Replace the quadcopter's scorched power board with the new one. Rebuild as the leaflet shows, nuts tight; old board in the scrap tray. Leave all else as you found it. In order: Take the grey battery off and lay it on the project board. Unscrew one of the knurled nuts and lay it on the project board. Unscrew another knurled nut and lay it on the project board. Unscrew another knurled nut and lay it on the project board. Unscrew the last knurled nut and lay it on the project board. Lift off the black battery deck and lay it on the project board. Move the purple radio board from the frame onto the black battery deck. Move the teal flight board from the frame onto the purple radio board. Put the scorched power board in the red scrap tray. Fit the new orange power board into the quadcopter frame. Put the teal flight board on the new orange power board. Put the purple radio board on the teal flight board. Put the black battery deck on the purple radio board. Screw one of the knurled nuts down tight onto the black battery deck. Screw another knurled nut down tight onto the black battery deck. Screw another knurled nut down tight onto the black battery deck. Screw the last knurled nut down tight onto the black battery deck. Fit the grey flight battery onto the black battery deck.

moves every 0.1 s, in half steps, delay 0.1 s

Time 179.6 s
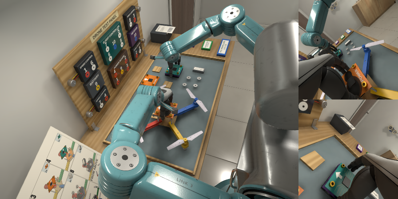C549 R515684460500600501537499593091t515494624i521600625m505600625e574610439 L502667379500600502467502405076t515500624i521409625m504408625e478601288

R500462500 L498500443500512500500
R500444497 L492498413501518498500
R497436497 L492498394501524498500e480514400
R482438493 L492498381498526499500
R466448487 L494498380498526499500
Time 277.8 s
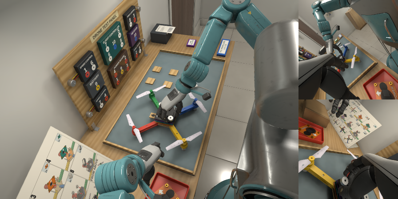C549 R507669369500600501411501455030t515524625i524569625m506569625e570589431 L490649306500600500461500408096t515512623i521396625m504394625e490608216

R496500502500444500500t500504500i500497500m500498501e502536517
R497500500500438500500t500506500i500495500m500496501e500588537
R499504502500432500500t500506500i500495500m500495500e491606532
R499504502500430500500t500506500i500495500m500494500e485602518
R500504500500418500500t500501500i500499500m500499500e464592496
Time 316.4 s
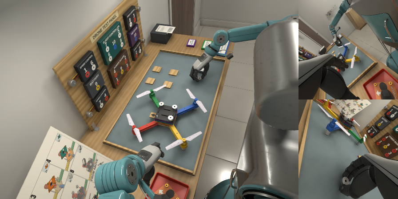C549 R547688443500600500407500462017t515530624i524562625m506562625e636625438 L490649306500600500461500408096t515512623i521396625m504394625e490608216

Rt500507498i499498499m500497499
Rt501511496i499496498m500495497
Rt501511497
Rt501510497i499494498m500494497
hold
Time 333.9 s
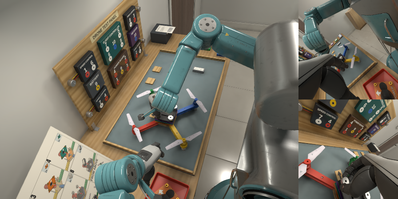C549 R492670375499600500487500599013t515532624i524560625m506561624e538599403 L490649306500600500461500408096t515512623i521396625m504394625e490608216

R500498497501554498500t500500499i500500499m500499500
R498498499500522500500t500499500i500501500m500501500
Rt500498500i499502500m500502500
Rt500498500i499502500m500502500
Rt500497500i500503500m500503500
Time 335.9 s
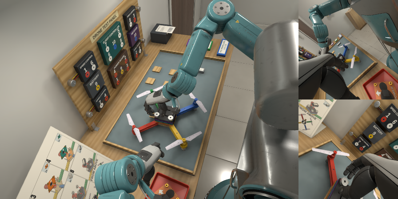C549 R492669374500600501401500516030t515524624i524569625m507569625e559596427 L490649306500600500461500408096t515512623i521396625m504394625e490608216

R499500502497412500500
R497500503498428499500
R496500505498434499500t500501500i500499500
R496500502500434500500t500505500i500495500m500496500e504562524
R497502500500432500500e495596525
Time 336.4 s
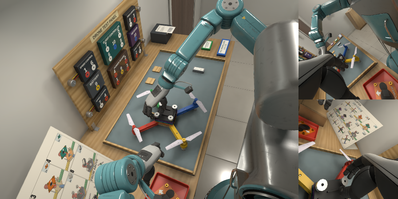C549 R492668375500600501417500445029t515525624i524569625m507569625e565601433 L490649306500600500461500408096t515512623i521396625m504394625e490608216

R500506503500428500500i500495500m500496500e488600514
R499506502500418500500t500504500i500495500m500496500e471594494
R499504502500402500500m500496500
R500502500500414500500t500503500i500500499m500496500
R500500500502450501500t500501500i500497499m499500500
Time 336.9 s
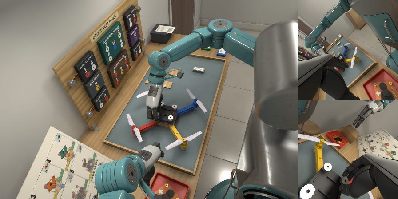C549 R492669375500600500470500405018t515531624i524564626m507563625e558621432 L490649306500600500461500408096t515512623i521396625m504394625e490608216

R503500500502506501500t500505498i499495498m500499499
R500500500502562501500t500507498
R502500501502590501500m500498499e553466536
R502500501500592500500t501507498i499495499m500497499
R500500500499586502500t502508497m500496498
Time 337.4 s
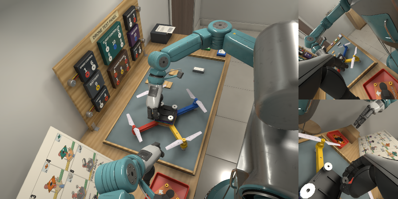C549 R492669375500600501454501411015t515533624i524562625m506563625e561619434 L490649306500600500461500408096t515512623i521396625m504394625e490608216

R500500500499582502500i499494498
R501500498499580502500t502510497i499493498m500495498
R501500498500580500500
R498498499500586500500
R498500499499596502500t502509498
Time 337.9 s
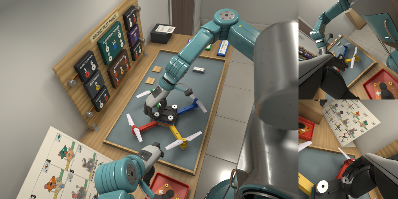C549 R492670375500600501405501468014t515533623i524562625m507562624e565611435 L490649306500600500461500408096t515512623i521396625m504394625e490608216

R498500499499604502500
R498500499499610502500e428494440
R498500499500614500500
R498500499500614500500e426498420
R498500499500612500500e436482415
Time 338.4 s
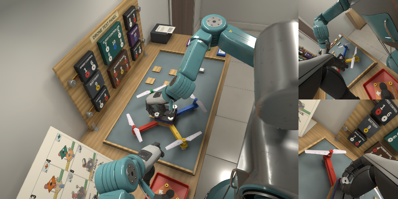C549 R492670374500600500427500568014t514532624i524560625m507561624e545610418 L490649306500600500461500408096t515512623i521396625m504394625e490608216

R498500499501612498500e446458408
R498500499501614498500t503511497i499495499m500497499e456454406
R498500499500614500500i499496499e467460412
R498498499499588502500t502505499i499498500m500499500
R498498499500548500500t500499500i500500499m500500499
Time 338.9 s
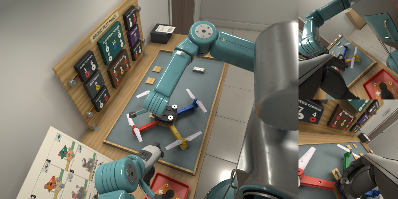C549 R492670374500600501520500598014t514533624i524561625m507562624e534602397 L490649306500600500461500408096t515512623i521396625m504394625e490608216

R500498500500490500500t500498500i500500499m500500499e502508510
R500496500500432500500t500498500i500501499m500501499e519490537
R500496500500398500500t500498500i500502500m500502500
R500496500500388500500t500497500i500504500m500503500
R502498501498386499500t500495500i500506501m500505501e550476571
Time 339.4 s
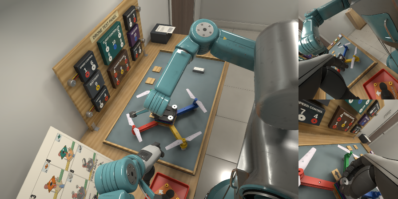C549 R491669374500600501489499599018t514530624i524562625m507563624e538600403 L490649306500600500461500408096t515512623i521396625m504394625e490608216

R502500501498386499500
R503500500500388500500t501497500m500503501e564496577
R502500501500388500500i500502500m500502501
R502500501500390500500e572510570
R500502503498394499500
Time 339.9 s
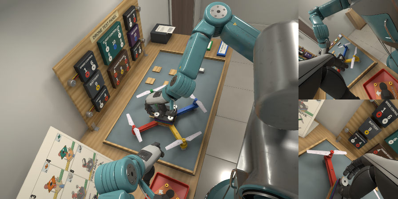C549 R492669374500600501408500538029t515525624i524568626m507568625e553597423 L490649306500600500461500408096t515512623i521396625m504394625e490608216

R500500503498404499500
R499500504498418499500e532508524
R497500503500428500500
R496500502500432500500t500503500i500496500m500496500
R497502500500432500500t500504500i500495500m500495500e498552514
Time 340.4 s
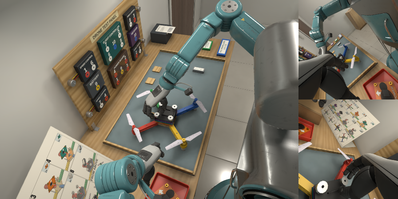C549 R492669375500600501410500456029t515525624i524569625m507569625e565600433 L490649306500600500461500408096t515512623i521396625m504394625e490608216

R497502500500430500500t500504500i500495500m500494500e491582514
R499504502500426500500t500504500i500494500m500494500e483596504
R500504503500412500500t500503500e466592485
R500504500500402500500t500503501
R500504500500428500500t500503500i499499499m500500499
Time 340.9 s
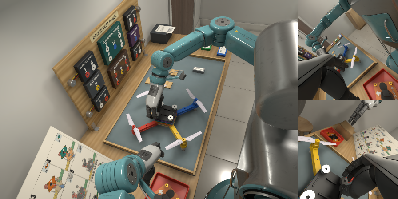C549 R492669375500600500459500409018t515530624i524563626m507562626e561620433 L490649306500600500461500408096t515512623i521396625m504394625e490608216

Rt500502499i499497499m500498499
R502502501503530500500t500506497i499495498m500496498
R502502501503580500500t501510497i499492498m499493498
R503500503502598501500
R502500501499592502500e541458526
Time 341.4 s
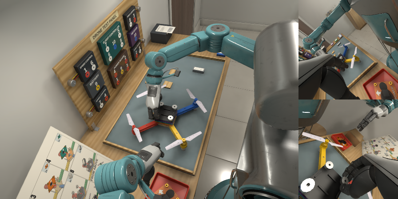C549 R492670375500600501463501407014t515532623i524562625m506560625e560622433 L490649306500600500461500408096t515512623i521396625m504394625e490608216

R501500498499586502500m500495498
R501500498499582502500e513476506
R503500497499580502500t502510497
R503500497499586502500
R501500496500596500500
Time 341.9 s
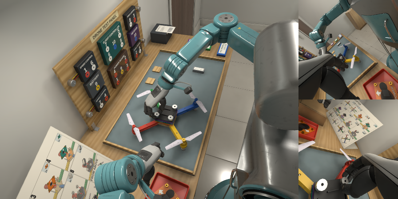C549 R492670375500600501405501470013t514532624i524561625m506560625e564614435 L490649306500600500461500408096t515512623i521396625m504394625e490608216

R500500497500604500500
R500500497500610503500e427492441
R501500496502612501500
R498500496500612500500e423496420
R498500496500612500500e431468411
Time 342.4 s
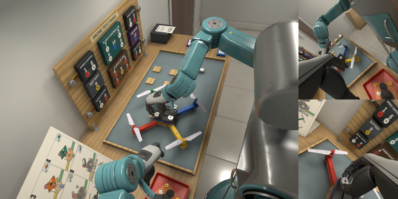C549 R492670375500600500422500563013t514532624i524560625m506559625e546613420 L490649306500600500461500408096t515512623i521396625m504394625e490608216

R501500496501612498500e442440404
R500500497501614498500e453442403
R500500497500614500500e464456410
R498498496500598500500t502506499i499497499m500497499e474476429
R498498496500560500500t500501500i500499500m500499500
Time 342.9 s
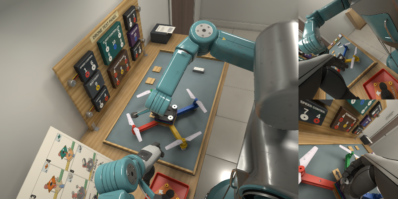C549 R492670375500600500515500599013t514532624i524560625m506560625e535602398 L490649306500600500461500408096t515512623i521396625m504394625e490608216

R500498497500526500500t500499500i500501500m500501500
Rt501499500i500502500
Rt501498500i500502500m500502500
Rt501498500i500502500m500503500
Rt501494500i500507500m500507500
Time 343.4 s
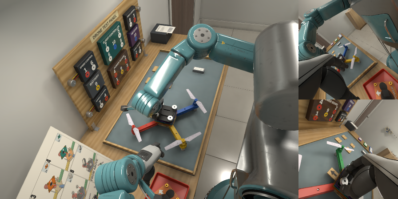C549 R492669374500600500533500594019t513529624i524563626m506562626e534602396 L490649306500600500461500408096t515512623i521396625m504394625e490608216

Rt501495500i500506500m500507500
hold
R500496503
R508480515500494500500t501494501i499506500m500506500e511474509
R521464531500486500500t501489501i499511500m500511500e530450530
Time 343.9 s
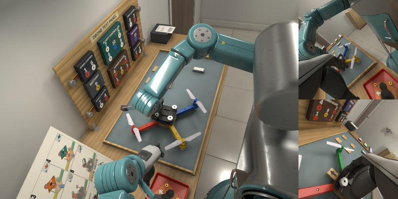C549 R492668375500600501531499595031t514524624i524570626m506570626e535600397 L490649306500600500461500408096t515512623i521396625m504394625e490608216

R541468560500470500500t501484500i500516500m500516500
R557484587500456500500t500482500i500518500m500518500
R566494602500450500500t500485500i500514500m500514500
R569498605498448499500t500491500e606482607
R570500603500448497500
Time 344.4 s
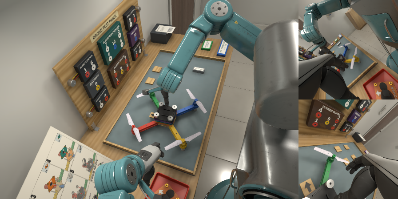C549 R505663395499600500498500600073t515503625i524591626m506591626e550591416 L490649306500600500461500408096t515512623i521396625m504394625e490608216

R570500603501448498500
R572500604500448500500
R572500604500448500500
R570500603501448498500
R570502603501448498500
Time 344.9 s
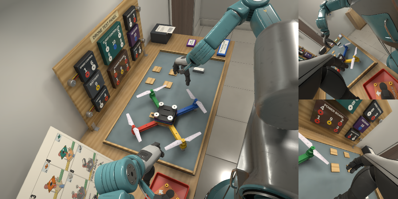C549 R524663423499600500451500587077t515501625i524593626m506593626e591596441 L490649306500600500461500408096t515512623i521396625m504394625e490608216

R570502603500448500500e677612500
R571502606501448498500
R572504607501448498500
R569514602501450498500
R554548579501462498500
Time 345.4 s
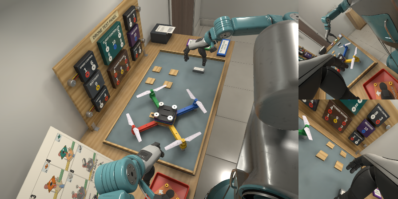C549 R545664453500600499413500550077t515501625i524593626m506593626e638626437 L490649306500600500461500408096t515512623i521396625m504394625e490608216

R534580549501474498500
R518578523
R506558508503496500500
R502532501
hold
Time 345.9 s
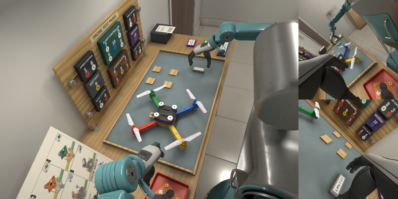C549 R549680460500600500408500539077t515501625i524593626m506593626e642629434 L490649306500600500461500408096t515512623i521396625m504394625e490608216

hold
hold
hold
R497514500t500502500i500499500m500498500
R496530499499498502500t500501500i500501500m500499500e492486506
R497532500t500507500i500498500m500497499e493486505
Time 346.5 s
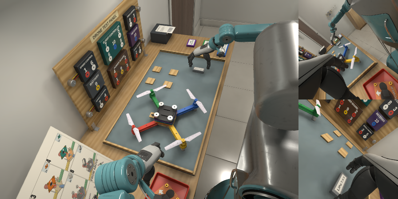C549 R549683460500600500408500539076t515502625i524592626m506592626e642629435 L490649306500600500461500408096t515512623i521396625m504394625e490608216

R500526500t500502500i500497500m500498500e493490505
R500516500t500505500i500498500m500497500
Rt500498500m500499500
Ri500499500
Rt500501500m500497500
Rt500508500i500493500m500492500
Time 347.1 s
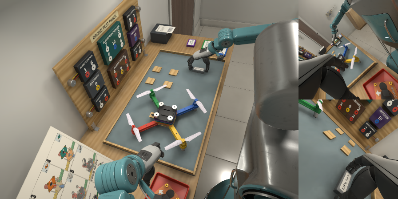C549 R549687460499600500408500539070t515504625i524590626m506589625e641627435 L490649306500600500461500408096t515512623i521396625m504394625e490608216

Rt500510500i500489500m500488500
Rt500510500i500489500m500488500
Rt500497500i500489500m500501500
Rt500505499i500501499m500499499
Rt500513499i500500499m500497498
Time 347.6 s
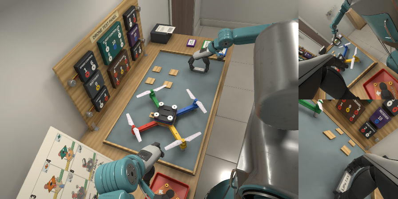C549 R549687460499600500408500539060t515506625i524580626m506582625e641627435 L490649306500600500461500408096t515512623i521396625m504394625e490608216

Rt501520498i499498499m500493498
Rt501516499i499495500m500492499
Rt501516499i499491500m500489499
hold
Rm500489498
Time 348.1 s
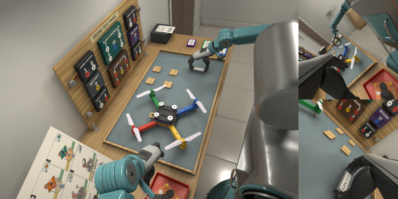C549 R549687460499600500408500539057t515510625i524582625m506582625e641627435 L490649306500600500461500408096t515512623i521396625m504394625e490608216

Rt501517498
R500494500
R500470500
R500442500
R500422500
R498412496
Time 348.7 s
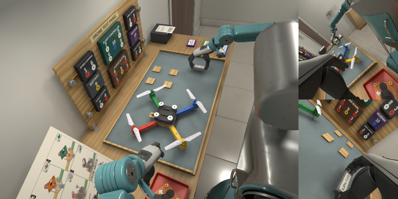C549 R549679460499600500408499539057t516510624i524582625m506581625e642627435 L490649306500600500461500408096t515512623i521396625m504394625e490608216

R486418476
R469432450497500500500
R453460422496500502500
R443484403497500503500
R438500393496498505500
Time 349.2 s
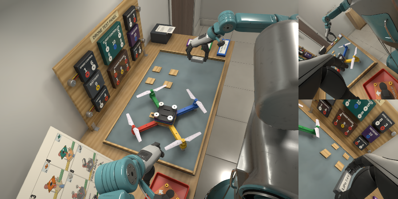C549 R543662450499600499408499539057t516510624i524582625m506581625e638624437 L490649306500600500461500408096t515512623i521396625m504394625e490608216

R436504392496498505500
R436504392496498505500e417460527
R435502391496498505500e400452523 Le501506498
R436502389496500505500e388452516
R436504392495500503500e380458506
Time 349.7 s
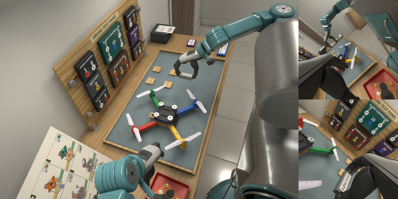C549 R524663418495600496407497537057t516510624i524582625m506581625e611611445 L490649306500600500461500408096t515512623i521396625m504394625e490609216

R436502392495498506500e373462493
R438504391495498506500e368468481
R439504392e367476469
R440504397495500503500e374484457
R453502419496498505500e407490461
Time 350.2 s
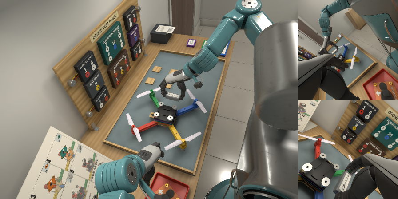C549 R507664389492599493407495537057t516510624i524582625m506581625e576603439 L490649306500600500461500408096t515512623i521396625m504394625e490608216

R471502447497498503500
R486500476
hold
hold
R500500500
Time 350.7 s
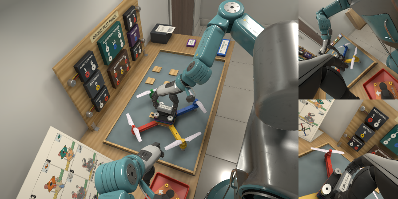C549 R501664379490599491407494536057t516510624i524582625m506581625e568603435 L490649306500600500461500408096t515512623i521396625m504394625e490609216

R500502500
R497508500502498501500
R497516500
R497518500503498500500
R499516502
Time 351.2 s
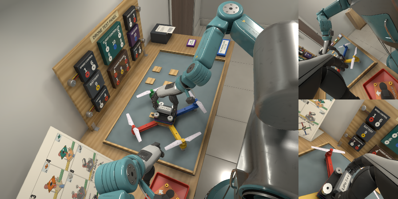C549 R500667379490599492407493535057t516510624i524582625m506581625e567605435 L490649306500600500461500408096t515512623i521396625m504394625e490609216

hold
R503504500
R504500501
R506500502
R505500504
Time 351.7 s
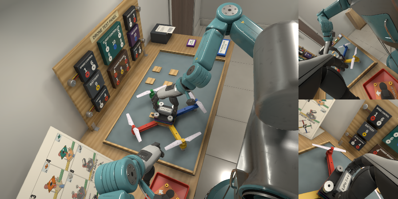C549 R501668379490599492406493535057t516510624i524582625m506581625e567605435 L490649306500600500461500408096t515512623i521396625m504394625e490609216

R503502503
R500502500504500495500
R500504497508500491500
R497504497512500486500t499517498
R497504497513500485500
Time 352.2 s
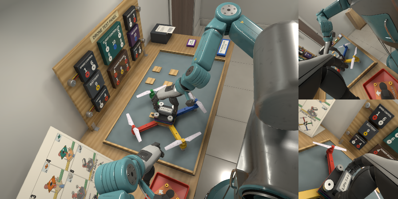C549 R501669379494600496406496534057t516510624i524582626m506582625e565605434 L490649306500600500461500408096t515512623i521396625m504394625e490609216

R497502497
R500500500503500497500e494492492
Re500494497
hold
Rt500513499i500495500m500493499
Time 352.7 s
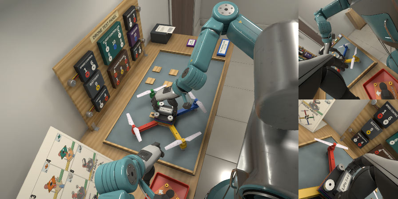C549 R501669379500600501406500534057t515510624i524582626m506582625e562602431 L490649306500600500461500408096t515512623i521396625m504394625e490608216

R498500499t500504500i500498500m500497500
Rt500499500i500501500m500501500
R498500499t500499500i500501500m500501500
R498498499t500499500i500502500m500502500
R500492500500502500500t500498500i500503500m500502500
R500486500t500496500i500505500m500505500
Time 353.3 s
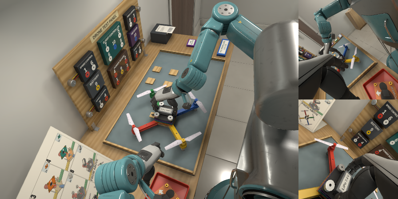C549 R501669379500600501406500534061t515508624i524584626m506584626e561602431 L490649306500600500461500408096t515512623i521396625m504394625e490608216

R500482500499502502500t500497500i500504500
R502484501
hold
R500498500t500501500
Rt500503500i500498500m500497500
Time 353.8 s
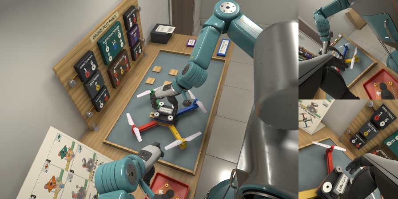C549 R501666379499600500407499535069t515505624i524588626m506588626e562600431 L490649306500600500461500408096t515512623i521396625m504394625e490608216

Rt500509500i500493500m500491500
Rt500512500i500489500m500488500
Rt500512500i500489500m500488500
Rt500509500i500495500m500495500
Rt500503500i500495500m500496500
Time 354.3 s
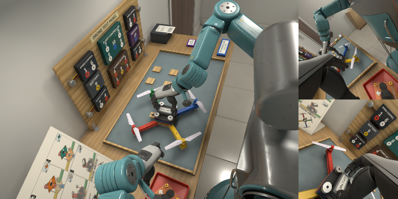C549 R501666379499600500407499536043t515518624i524577626m506575626e562600431 L490649306500600500461500408096t515512623i521396625m504394625e490608216

Rt500502500
Rt500505499i499495499m500495499
Rt500501500i500499500m500499500
R500506500
R500510500
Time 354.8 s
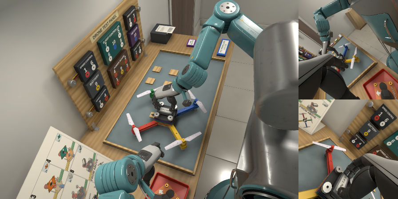C549 R501666379499600500407499536037t515521624i524573626m506572625e562601431 L490649306500600500461500408096t515512623i521396625m504394625e490608216

R500514500m500501500
R500518500
R502522501500500497500m500502500
R502526501
hold
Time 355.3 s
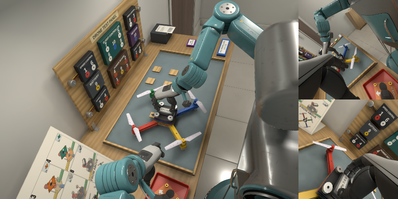C549 R500667379499600500406499535038t514520624i524573625m506573625e562601431 L490649306500600500461500408096t515512623i521396625m504394625e490608216

hold
R503518500
R503508500e498496499
R503500500e500492497
R503494500t501496501i500504500m500503501e503490500
Rt501490500i500510499m500508500
